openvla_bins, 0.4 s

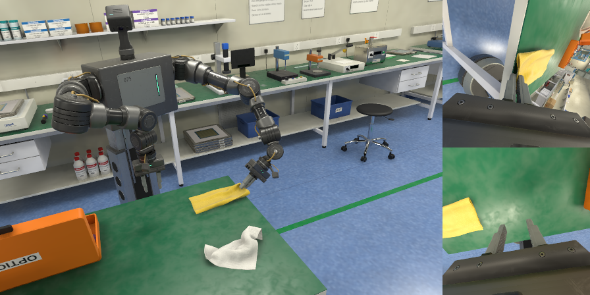R -265 153 1208, 6 90 44, -92 22 -31, 43. L 97 174 1373, -67 75 3, -64 -55 -53, 4. Base. Camera 777, -6 -90 -43

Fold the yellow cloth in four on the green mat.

128 128 128 128 128 128 100 128 129 128 128 128 128 0 128 128 128
